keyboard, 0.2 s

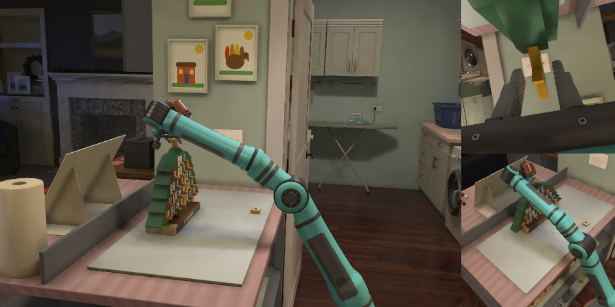R -218 291 1765, 18 54 82, -98 0 21, 34. Base. Camera 638, 0 19 98, 100 -2 0

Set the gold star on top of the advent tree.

> a1 r6 s10
